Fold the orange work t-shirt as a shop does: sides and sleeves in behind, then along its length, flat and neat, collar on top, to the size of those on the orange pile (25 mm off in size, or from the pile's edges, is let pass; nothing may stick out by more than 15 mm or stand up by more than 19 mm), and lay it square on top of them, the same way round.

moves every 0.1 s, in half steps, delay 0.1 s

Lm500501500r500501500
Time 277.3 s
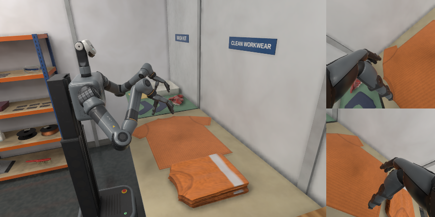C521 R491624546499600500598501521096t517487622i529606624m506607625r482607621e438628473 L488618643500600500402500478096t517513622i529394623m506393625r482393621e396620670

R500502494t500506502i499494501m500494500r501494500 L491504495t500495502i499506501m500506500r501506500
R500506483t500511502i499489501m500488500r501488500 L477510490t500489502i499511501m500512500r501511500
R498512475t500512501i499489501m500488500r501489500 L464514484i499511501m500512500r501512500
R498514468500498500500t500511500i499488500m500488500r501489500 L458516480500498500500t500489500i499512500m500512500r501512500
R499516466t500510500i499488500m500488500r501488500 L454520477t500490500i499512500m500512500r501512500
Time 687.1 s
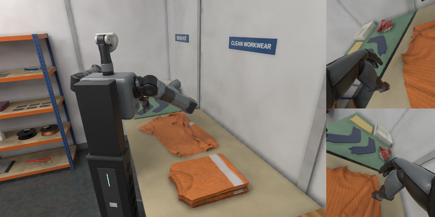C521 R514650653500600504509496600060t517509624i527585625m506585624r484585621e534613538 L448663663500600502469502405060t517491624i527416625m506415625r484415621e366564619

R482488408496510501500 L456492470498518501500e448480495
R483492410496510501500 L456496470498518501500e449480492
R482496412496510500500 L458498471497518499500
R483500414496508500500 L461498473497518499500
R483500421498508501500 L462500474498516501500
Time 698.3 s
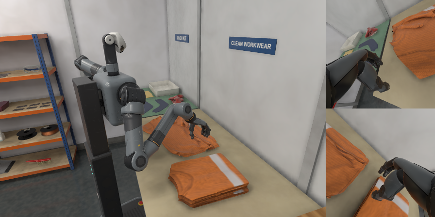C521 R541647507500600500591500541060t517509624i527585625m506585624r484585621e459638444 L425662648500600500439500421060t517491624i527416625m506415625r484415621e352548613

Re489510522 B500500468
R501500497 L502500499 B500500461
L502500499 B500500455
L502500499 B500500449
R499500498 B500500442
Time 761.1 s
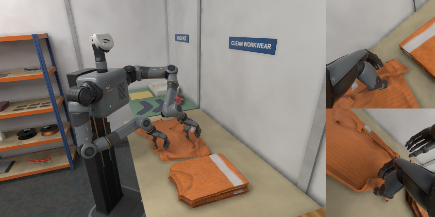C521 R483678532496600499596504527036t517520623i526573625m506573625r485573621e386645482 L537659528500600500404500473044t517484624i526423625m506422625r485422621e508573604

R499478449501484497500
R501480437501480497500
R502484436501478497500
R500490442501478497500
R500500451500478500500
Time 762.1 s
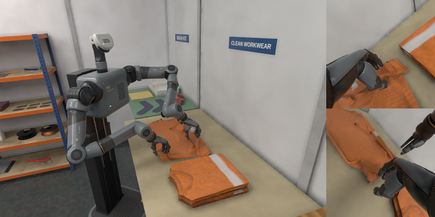C521 R483675507500600500580500560036t517520623i526573625m506573625r485573621e384635457 L537659528500600500404500473044t517484624i526423625m506422625r485422621e508573604

hold
hold
hold
hold
R499506513502512499500
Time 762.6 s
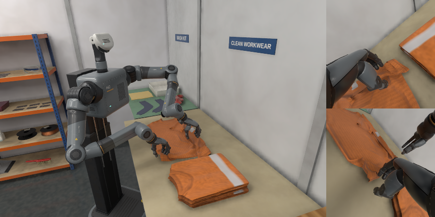C521 R483675507500600500579500561036t517520623i526573625m506573625r485573621e384635456 L537659528500600500404500473044t517484624i526423625m506422625r485422621e508573604

R499512529502524499500
R498514533501526497500
R499516529501524497500
R502518521503522497500
R502520516501518497500
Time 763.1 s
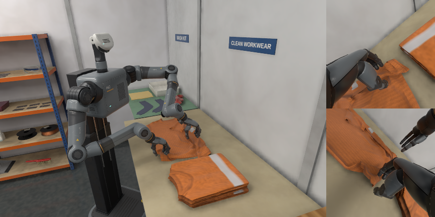C521 R483679514502600502591498542036t517520623i526573625m506573625r485573621e380640468 L537659529500600500404500473044t517484624i526423625m506422625r485422621e508573604

R501522513501516497500
R502524510501514497500
R502526510501510497500
R503528507500508496500
R502530506499508498500
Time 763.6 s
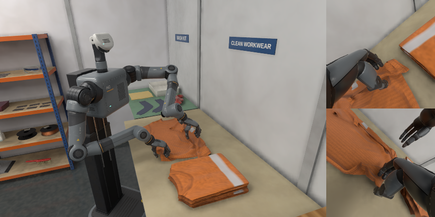C521 R484685516504600502595496532036t517520623i526573625m506573625r485573621e377642474 L537659528500600500404500473044t517484624i526423625m506422625r485422621e508573604

R503528503499506498500
R503518501
hold
hold
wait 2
R500502500
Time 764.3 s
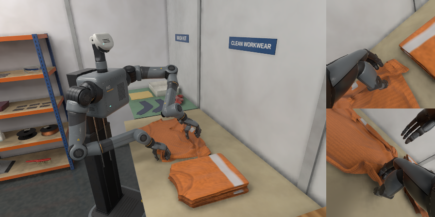C521 R484690517505600502596494529036t517520623i526573625m506573625r485573621e376643477 L537659528500600500404500473044t517484624i526423625m506422625r485422621e508573604

hold
R500502500
R500504500
hold
R500504500i500501500
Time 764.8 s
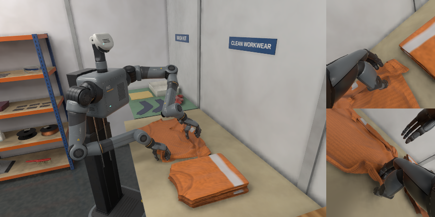C521 R484691517505600502596494529036t517520623i526573625m506573625r485573621e376643478 L537659528500600500404500473044t517484624i526423625m506422625r485422621e508573604

R500500500
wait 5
Rt500503500i500498500m500497500r500497500
Rt500505500i500496500m500495500r500495500
R503500501i500496500m500495500
R505500502t500504500i500496500m500495500r500495500
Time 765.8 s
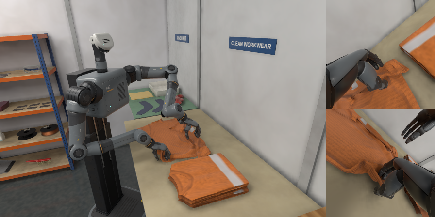C521 R485690517505600502596494529030t517524623i526571624m506569625r485570621e377643478 L537659528500600500404500473044t517484624i526423625m506422625r485422621e508573604

R505502502t500504500i500496500m500495500r500495500
R505502502i500496500m500495500r500495500
R504500500t500504500i500496500m500495500r500495500
R504500500t500504500i500496500m500495500r500495500
R505500502t500504500i500496500m500495500r500495500
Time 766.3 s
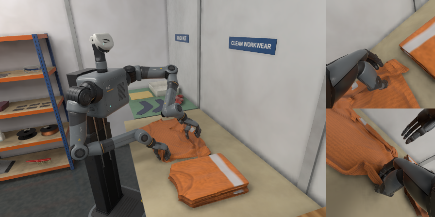C521 R486690518505600502596494529019t517528623i525565624m506563625r486563621e378643478 L537659528500600500404500473044t517484624i526423625m506422625r485422621e508573604

R505500502t500504500i500496500m500494500r500495500
R504500500t500504500i500496500m500494500r500495500
R504502500t500504500i500496500m500494500r500495500
R505502502t500505500i500495500m500494499r500495500
R505500502t500505500i500495500m500494499r500495500
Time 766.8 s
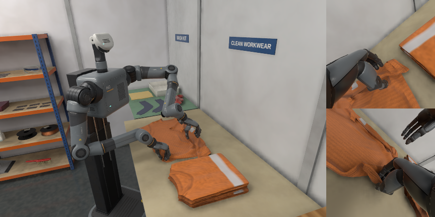C521 R487690518505600502596494529007t517534624i525559625m506555625r487555621e379643478 L537659528500600500404500473044t517484624i526423625m506422625r485422621e508573604

R504500500t500506500i500495500m500494499r500495500
Rt500506500i500495500r500495500
Ri499494500
R500502500t500503499i499494499m500497499
Rt500510497i500496498m500495498
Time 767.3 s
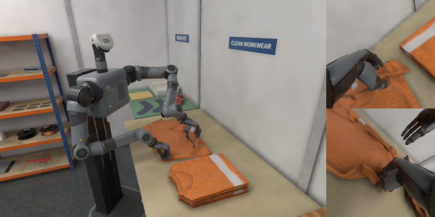C521 R488690518505600502596494529000t517536625i524554626m506551626r487548621e380643478 L537659528500600500404500473044t517484624i526423625m506422625r485422621e508573604

Rt501517495i499493497m500494497
R500500500t502523492i499490495m500492496
Rt502523492i499488496
hold
hold
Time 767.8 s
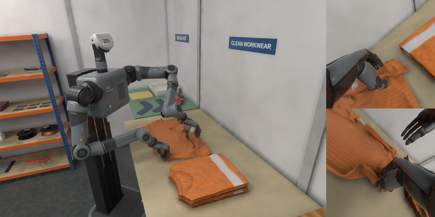C521 R488690518505600502596494529000t517537625i524552625m506551626r487547621e380643478 L537659528500600500404500473044t517484624i526423625m506422625r485422621e508573604

Ri499489495
L506502500t500497500i500503500m500503500r500503500
L536514498t500496500i500502500m500501500
L562528499499500503500t501491499i500504500m500502500r500503500
Rt502523492 L570534498498500505500t500498500i500501500
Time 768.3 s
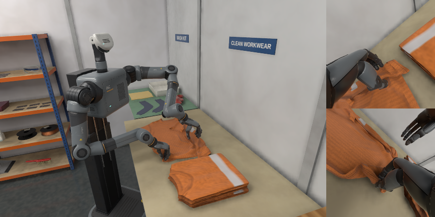C521 R488690518505600502596494529000t517538625i524553625m506551626r487547621e380643478 L542661528500600500404500473040t517481624i526425625m506424625r485425621e508575603

L566534497t500494499i500504499m500503499
L559534498499500503500t500503500i500499500m500501500e500516478
L551534499499500503500i500499500e500516474
L543534500499500503500
L532536500497500503500
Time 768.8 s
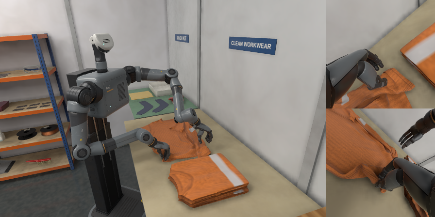C521 R488690518505600502596494529000t517538625i524553625m506551626r487547621e380643478 L557670528496600500404496473036t517478623i526426624m506426624r485426621e508579598

L526536500497500503500
L522538502499500503500
L520538501499500503500
L515540500499500503500
L511540500497500503500
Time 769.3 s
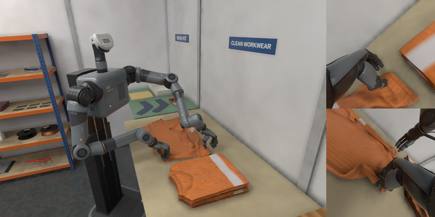C521 R488690518505600502596494529000t517538625i524553625m506552626r487547621e380643478 L564680528492600498404492473038t517480623i526426624m506426624r485426621e507586593

L506538500497500503500
L504522500
L501506502500500500500
hold
hold
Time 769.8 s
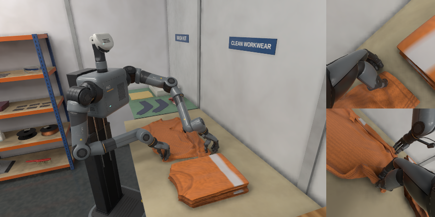C521 R488690518505600502596494529000t517538625i524553625m506551626r487547621e380643478 L566688528490599497404489473038t517480623i526426624m506426624r485426621e506591590

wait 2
L500502500
L500504500
L500506500
Le501496493
L500504500t499501501
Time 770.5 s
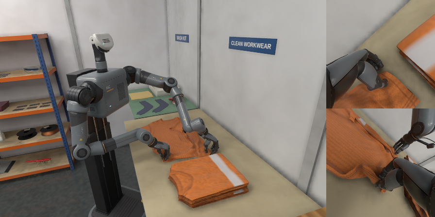C521 R488690518505600502596494529000t517538625i524553625m506552626r487547621e380643478 L566688528490599497404490473038t517480623i526426624m506426624r485426621e506592590

hold
L500506500
R500500500 L500500500
hold
hold
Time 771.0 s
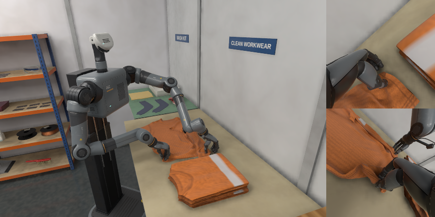C521 R488690518505600502596494529000t517538625i524553625m506552626r487547621e380643478 L566689528490599497404490473038t516481624i526426624m506426624r485426621e506591589

hold
hold
Lt501499499
hold
hold
hold
L500502500
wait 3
R499474487499500503500 Lt500500501
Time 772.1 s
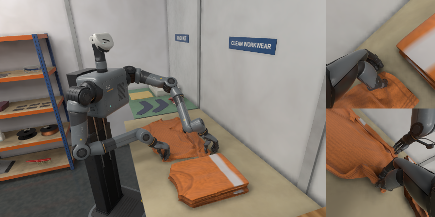C521 R488690518505600502596494529000t517538625i524553625m506552626r487547621e380643478 L566689528490599497404490473038t517480623i526426624m506426624r485426621e506591589

R497446475499500507500
R497442471499500507500 Lt500500501
R496454469499500507500 Li500499501
R496466463499500507500
R498476458498500505500
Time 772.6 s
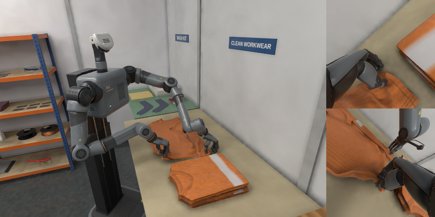C521 R487678511500600500596500529000t517538625i524553625m506551626r487547621e382642474 L566689528490599497404490473038t517480624i526427625m506426624r485426621e506591589

R499482455498500505500 L500502500
R499484455498500505500 Lt500501499
R497490460498500505500 Li500499500
R494494470500500504500
R494496479500502504500 L500500500
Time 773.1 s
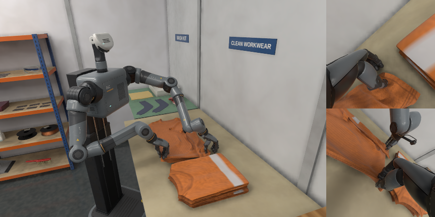C521 R486674500496600499596505529000t517538625i524553625m506551626r487547621e382640467 L566688528490599497404490473039t517481623i526427625m506426624r485426621e506591589

R490498487
R489500489497500503500 Lt500499500i500499500
R490500491 L500502500
R491500493499500503500
R490500496500500504500 L500500500t500498500
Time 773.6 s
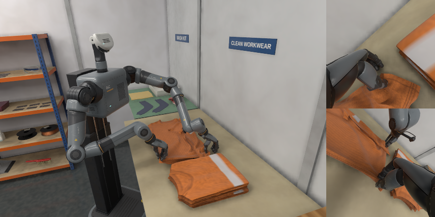C521 R483674496493600498596508528000t517538625i524553625m506552626r487547621e380639465 L566689528490599497404490473039t517481623i526426625m506426624r485426621e506591589

hold
R499500498 L500502500
hold
Lt499499500
hold
Li500500499
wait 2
R498500501 L500498500t500499500i500499500
L497480497501498497500t501500500i500500501r500504500
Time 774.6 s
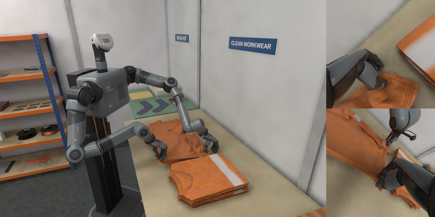C521 R482674496491600497595509528000t517538625i524553625m506552626r487547621e380638465 L566689528490599497404490473038t516480623i526426624m506426624r485426621e506591589

L491462495502496495500t501495500i500501501m500501500r500505500
L487462490502494495500t501490499i500504500m500503500
L484472487503492492500t500498500r500499500
L476484477503490492500t500497499i500504499r500503500
L466494468503488492500t500504500i500501500r500499500
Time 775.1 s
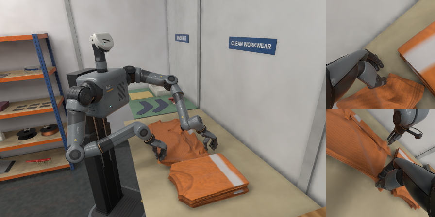C521 R482674496491600497595509528000t517538625i524553625m506551626r487547621e380638465 L563681526496600499405496468029t517475623i526429624m506428624r485429621e507588590

L461496462503486492500e496504463
L457498457503484492500t500503501e492506458
L463498461504486494500e490508459
L470502469503488497500
L480504478503490497500
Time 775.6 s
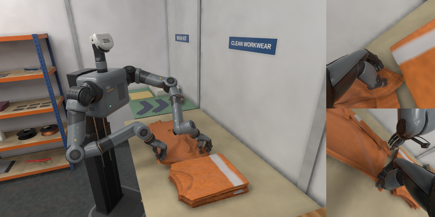C521 R482674496491600497595509528000t517538625i524553625m506551626r487547621e380639465 L554680516502600501410502457032t517478624i526429624m506429624r485429621e505589581

L486510486501492497500
L490516491501494497500
L493524492501496497500
L495530493
L497530497500498500500
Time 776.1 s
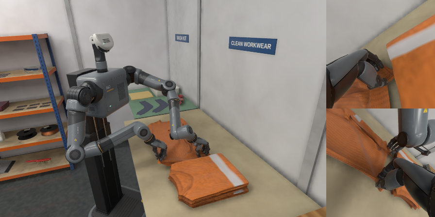C521 R482674496491600497595509528000t517538625i524553625m506551626r487547621e380638465 L550684512504600503413505450032t517478624i526429624m506429624r485429621e502593575

L497518499
L500506500
hold
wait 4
L500502500
hold
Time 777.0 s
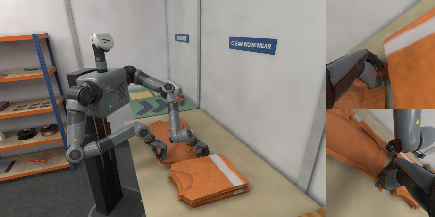C521 R482674496491600497595509528000t517538625i524553625m506551626r487547621e380638465 L550688512504600503414505450032t517478624i526429624m506429624r485429621e500596573

L498504501
L500504500
L500504500
hold
L500500500r500499500
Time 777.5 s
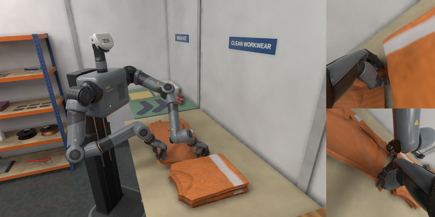C521 R482674496491600497595509528000t517538625i524553625m506551626r487547621e380638465 L550689512504600503414505450032t517478624i526429624m506429624r485429621e500597573

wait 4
Lr500500501
Lt500498500m500501500
L500502500501500497500t500494500i500504500m500505500r500505500
L501502502503498492500r501506500
L503500501503498492500t500495500i500504500m500505500r501506500
L503502503t500496500i500504500m500505500r501506500
L503502503t500495500i500504500m500505500r501506500
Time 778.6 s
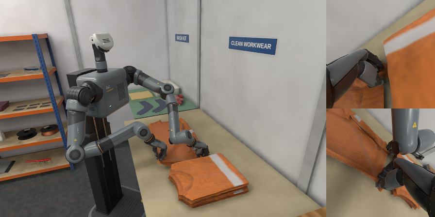C521 R482674496491600497595509528000t517538625i524553625m506551626r487547621e380638465 L550689512508600505415509449022t517472624i525433624m506434624r486434621e499598572

L503500503t500495500i500504500m500505500r501506500
L503500503t500495500i500504500m500505500r501506500
L505500502t500495500i500504500m500505500r501506499
L505500502t500495500i500504500m500505500r501507499
L503502503t500494500i500505500m500505500r501506500
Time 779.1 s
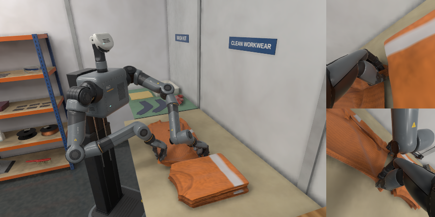C521 R482674496491600497595509528000t517538625i524553625m506551626r487547621e380638465 L552689513508600505415510449008t517465624i525440625m506442625r487444621e500598572

L503502503t500494500i500505500m500505500r500505500
L503500503t500492499i499505500m500506500r500505500
Lt500496499i499507500m500506500
Li499508499m500507499
L500502500i499509497m500502498
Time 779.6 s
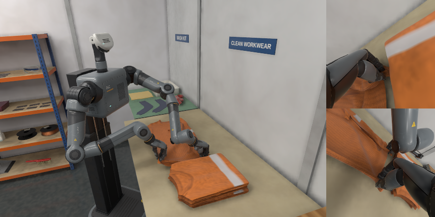C521 R482674496491600497595509528000t517538625i524553625m506551626r487547621e380638465 L552688514508600505415510449003t516465625i524443626m506446626r487451622e500597572

Lt501486497m500504498
L500500500t502479494i499508497m500505497
L500500500t503474492i499511496m500507497
hold
Lm500508496
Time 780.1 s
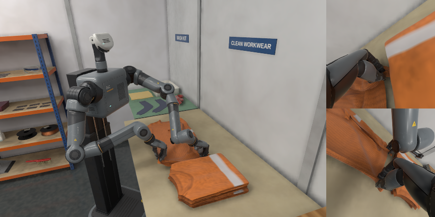C521 R482674496491600497595509528000t517538625i524553625m506551626r487547621e380639465 L552688514508600505415510449002t516465625i524446626m506447626r487451621e500597572

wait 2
L500486506501508497500
L501472513502514495500
L504464516502514495500
L504464516502512495500
L508464514502512495500
